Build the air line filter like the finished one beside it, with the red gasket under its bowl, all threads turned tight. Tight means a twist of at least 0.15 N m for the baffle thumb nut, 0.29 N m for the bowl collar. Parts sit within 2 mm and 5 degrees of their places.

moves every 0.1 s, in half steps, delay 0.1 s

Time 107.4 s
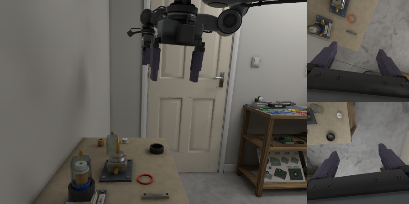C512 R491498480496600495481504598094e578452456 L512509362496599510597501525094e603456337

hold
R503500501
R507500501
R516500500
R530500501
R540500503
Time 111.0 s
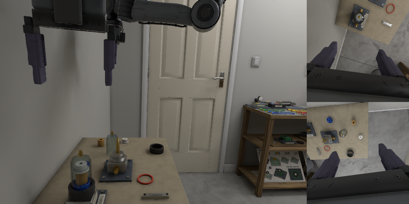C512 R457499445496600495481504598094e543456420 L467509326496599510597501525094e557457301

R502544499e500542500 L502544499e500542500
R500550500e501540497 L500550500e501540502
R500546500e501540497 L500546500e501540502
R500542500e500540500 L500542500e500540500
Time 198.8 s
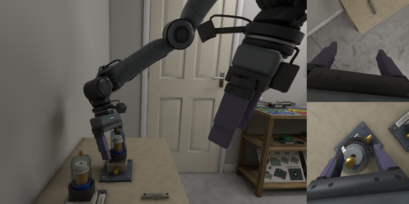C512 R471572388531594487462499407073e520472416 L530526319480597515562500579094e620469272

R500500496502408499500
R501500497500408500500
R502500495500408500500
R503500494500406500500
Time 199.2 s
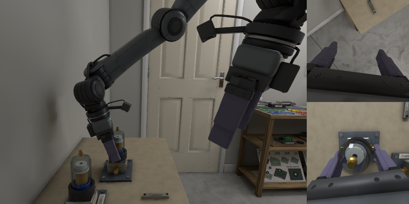C512 R471572387532594511533500406073e511466409 L530526319480597515562500579094e620469272

R502498495500406500500
R503500498500408500500
R504502500500408500500
R506502499500408500500
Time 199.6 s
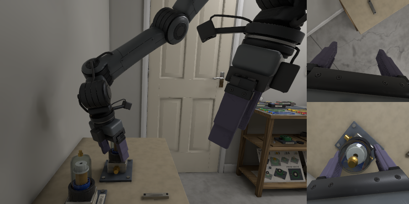C512 R471572386516594529587500451073e512467409 L530526319480597515562500579094e620469272

R506500499500408500500
R504500500501408502500
R504500500500408500500
R504500503500406500500
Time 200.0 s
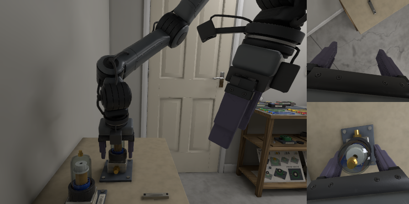C512 R473572386489594532595500530073e514468422 L530526319480597515562500579094e620469272

R504500503500406500500
R505500504500408500500
R503500505500408500500
R503502505500408500500e460444543
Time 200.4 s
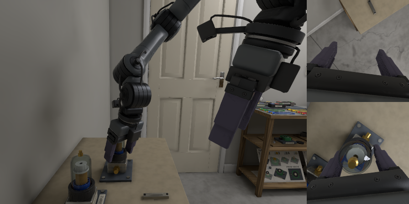C512 R473572386472594520559500581073e510462433 L530526319480597515562500579094e620469272

R503502505500408500500
R500500504500406500500
R499500507500408500500e476454527
R499500507500420500500e497476531
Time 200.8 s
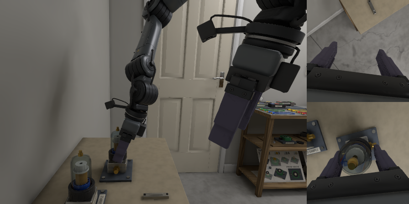C512 R474572387466594497490500600073e501449441 L530526319480597515562500579094e620469272

R500500504500434500500e508490530
R501502502500450500500e507496521
R498500501500466500479e508500514
R498500501500482500500
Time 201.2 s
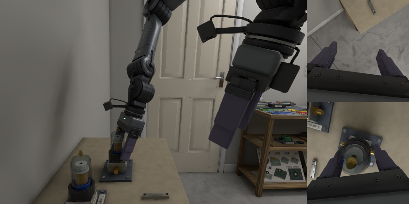C512 R474572388471594482447500585073e501446447 L530526319480597515562500579094e620469272

hold
R501500497
hold
hold
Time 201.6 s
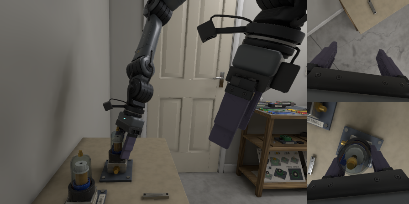C512 R474572388472594480443500582057e502446448 L530526319480597515562500579094e620469272

hold
R500500500500500500492
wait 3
Re488492491
Re480486484
R500500500500502500500e482488485
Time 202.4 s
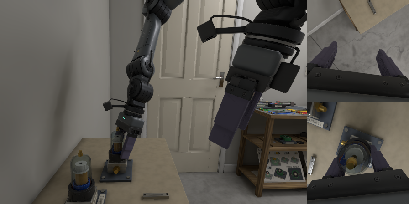C512 R474572388472594480443500582057e501445447 L530526319480597515562500579094e620469272

R500500500500514500500e494498489
R499500498500528500500
R499500498500542500500
R501500497500554500500
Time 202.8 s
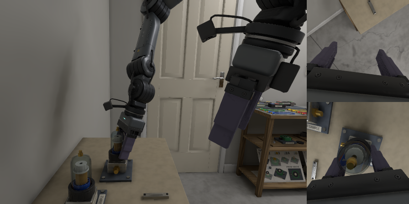C512 R474572388469594486461500592057e500445445 L530526319480597515562500579094e620469272

R500500496500570500500
R500500496500582500500
R497500495500586500500
R497500495500586500500
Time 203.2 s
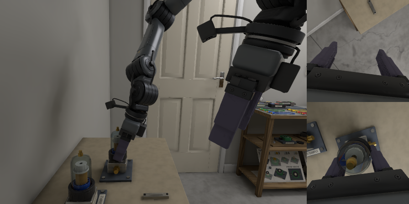C512 R474572387466594504511500599057e504452443 L530526319480597515562500579094e620469272

R497500495500586500500
R495500496500586500500
R494500497500586500500
R494500497500586500500
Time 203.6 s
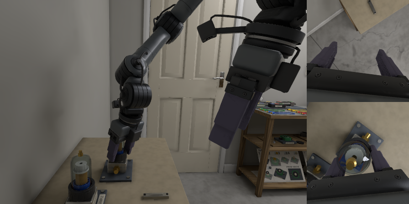C512 R474572386476594524570500571057e512463435 L530526319480597515562500579094e620469272

R492498498500586500500
R492498498500586500500
R493498499500586500500e503510439
R493500499500586500500
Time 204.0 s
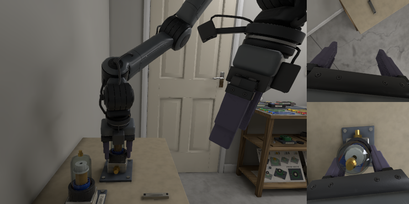C512 R473572386496594533599500512057e517470421 L531526319480597515562500579094e620469272

R494500501500586500500
R494500501500586500500
R495500503500586500500
R495500503500586500500
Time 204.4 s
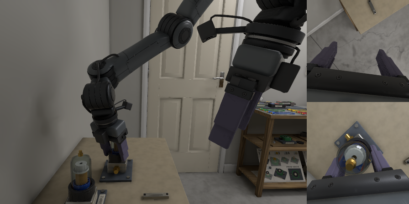C512 R472572386520594527581500441057e516470409 L530526319480597515562500579094e620469272

R495500503500586500500
R495500503498586501500
R497500504498586501500
R497500504498586501500
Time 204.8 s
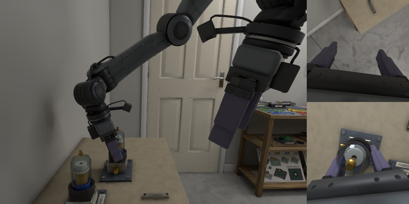C512 R471572387532594512535500406057e515469409 L530526319480597515562500579094e620469272

R497500504498586501500e523516517
R499500503498586501500
R499500503498586501500
R499500503498586501500
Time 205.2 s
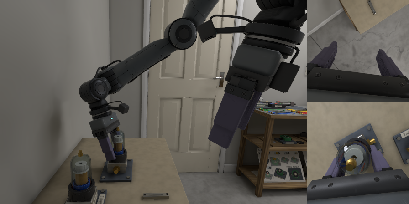C512 R471573388531594487460500408057e524475412 L530526320480597515562500579094e620469272

R501500502498586501500
R501500502498586501500
R501500502498586501500
R503500501498584501500
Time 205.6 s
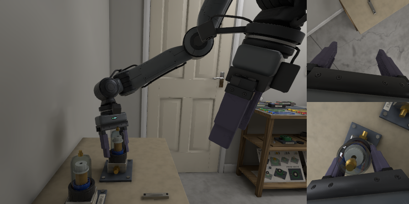C512 R472573388519594472416500446057e536480410 L530526319480597515562500579094e620469272

R503500501498584501500
R502500499500586500500
R502498499501586502500e573506462
R502500499501586502500
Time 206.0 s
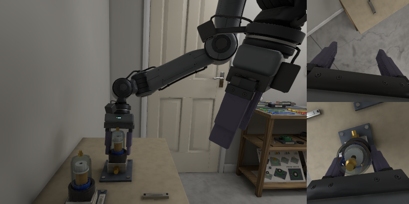C512 R473573389497594466400500510057e552484402 L530526319480597515562500579094e620469272

R502500499500584500500e565500478
R502498499500582500500e559500495
R501498497501576502500e551500501
R501498497501566502500e539498501
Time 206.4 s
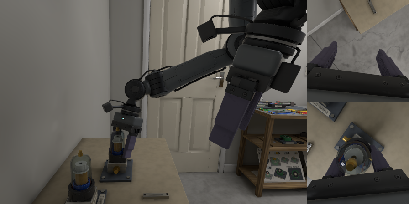C512 R474573388478594475426500568057e567484397 L530526319480597515562500579094e620469272

R501498497501554502500e528498505
R499498498501546502500e520498503
R499498498498538501490e512500500
R499500498498528501490
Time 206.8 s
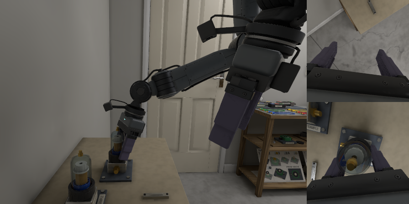C512 R474573388469594485456500590058e573483398 L530526319480597515562500579094e620469272

R500500500500516500490
hold
hold
hold
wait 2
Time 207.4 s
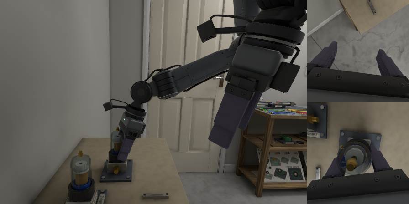C512 R474573388468594488465500594057e574483397 L530526319480597515562500579094e620469272

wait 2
R502500499500514500500e502500504
R502500499500526500500
R502500499500524500500
hold
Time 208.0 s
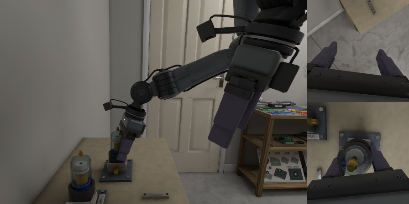C512 R473573387467594490471500596057e574483398 L530526320480597515562500579094e620469272

hold
R503500501499508498515
hold
hold
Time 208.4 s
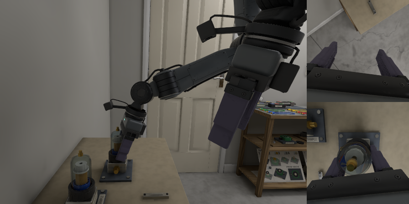C512 R474573387467594491475500597057e574483397 L530526319480597515562500579094e620469272

hold
hold
hold
hold
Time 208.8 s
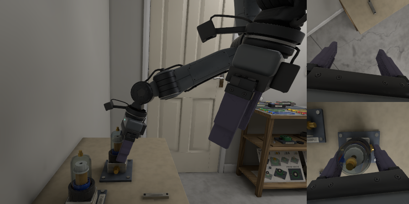C512 R474573388467594492477500597072e574483396 L530526319480597515562500579094e620469272

Re500502509
Re501506527
Re500506541
Re498506549
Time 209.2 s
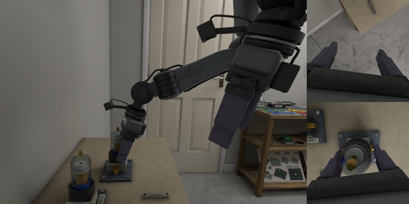C512 R474573388467594492477500597072e574484399 L530526319480597515562500579094e620469272

R500500500500500500514e496504543
R500496500
R502490499
R510474501
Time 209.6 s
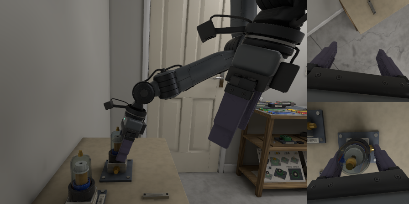C512 R474572388467594492477500597072e574484407 L530526319480597515562500579094e620469272

R516456505
R522444506
R522438506
R523438517
